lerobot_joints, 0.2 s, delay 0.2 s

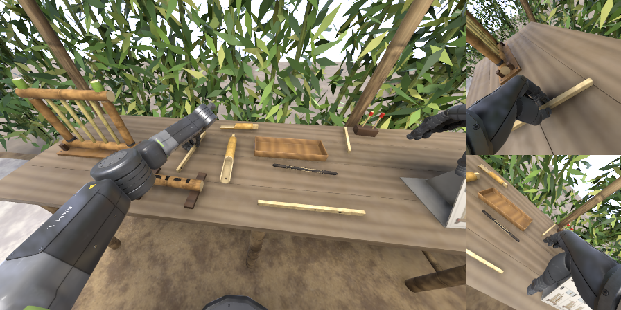R joints 14 107 16 108 99 -69 24, 453 -425 255, 0 0 -100, 100 0 0, 96, tips 15 -12 123, 21 106 124, 4 106 125, -13 107 122, -28 104 102. L joints 89 11 -75 40 35 -90 106, 731 228 21, 17 -4 -99, -26 -97 0, 8, tips 16 -33 124, 21 -55 126, 4 -55 125, -12 -55 122, -28 -52 110. Torso joints 179. Base. Camera 168 4 486, 73 5 -68, 6 -100 -1
{"right_j1.pos": 14.1, "right_j2.pos": 107.1, "right_j3.pos": 16.5, "right_j4.pos": 108.0, "right_j5.pos": 99.0, "right_j6.pos": -69.4, "right_j7.pos": 23.6, "right_grip.pos": 100, "right_thumb_x.pos": 14.9, "right_thumb_y.pos": -12.0, "right_thumb_z.pos": 123.1, "right_index_x.pos": 21.1, "right_index_y.pos": 105.6, "right_index_z.pos": 124.2, "right_middle_x.pos": 3.9, "right_middle_y.pos": 106.3, "right_middle_z.pos": 125.3, "right_ring_x.pos": -12.5, "right_ring_y.pos": 106.7, "right_ring_z.pos": 121.6, "right_little_x.pos": -28.2, "right_little_y.pos": 104.4, "right_little_z.pos": 102.2, "left_j1.pos": 89.2, "left_j2.pos": 10.7, "left_j3.pos": -75.0, "left_j4.pos": 39.8, "left_j5.pos": 35.3, "left_j6.pos": -90.1, "left_j7.pos": 106.0, "left_grip.pos": 8, "left_thumb_x.pos": 15.6, "left_thumb_y.pos": -32.6, "left_thumb_z.pos": 124.4, "left_index_x.pos": 21.0, "left_index_y.pos": -55.2, "left_index_z.pos": 126.2, "left_middle_x.pos": 4.0, "left_middle_y.pos": -55.4, "left_middle_z.pos": 125.4, "left_ring_x.pos": -12.1, "left_ring_y.pos": -54.8, "left_ring_z.pos": 121.8, "left_little_x.pos": -27.5, "left_little_y.pos": -51.8, "left_little_z.pos": 109.6, "t1.pos": 178.9, "forward.pos": 0.0, "left.pos": 0.0, "turn_left.pos": 0.0}

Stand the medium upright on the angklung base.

{"right_j1.pos": 14.3, "right_j2.pos": 107.1, "right_j3.pos": 16.5, "right_j4.pos": 108.0, "right_j5.pos": 99.1, "right_j6.pos": -69.6, "right_j7.pos": 23.5, "right_grip.pos": 100, "right_thumb_x.pos": 14.9, "right_thumb_y.pos": -12.0, "right_thumb_z.pos": 123.1, "right_index_x.pos": 21.1, "right_index_y.pos": 105.6, "right_index_z.pos": 124.3, "right_middle_x.pos": 3.9, "right_middle_y.pos": 106.3, "right_middle_z.pos": 125.3, "right_ring_x.pos": -12.6, "right_ring_y.pos": 106.7, "right_ring_z.pos": 121.6, "right_little_x.pos": -28.2, "right_little_y.pos": 104.3, "right_little_z.pos": 102.2, "left_j1.pos": 94.2, "left_j2.pos": 11.6, "left_j3.pos": -75.7, "left_j4.pos": 41.8, "left_j5.pos": 38.2, "left_j6.pos": -94.2, "left_j7.pos": 104.3, "left_grip.pos": 0, "left_thumb_x.pos": 15.9, "left_thumb_y.pos": -43.5, "left_thumb_z.pos": 121.4, "left_index_x.pos": 20.3, "left_index_y.pos": -48.0, "left_index_z.pos": 124.1, "left_middle_x.pos": 4.1, "left_middle_y.pos": -53.8, "left_middle_z.pos": 124.9, "left_ring_x.pos": -11.9, "left_ring_y.pos": -53.8, "left_ring_z.pos": 121.5, "left_little_x.pos": -27.9, "left_little_y.pos": -51.6, "left_little_z.pos": 109.3, "t1.pos": 178.2, "forward.pos": 0.0, "left.pos": 0.0, "turn_left.pos": 0.0}
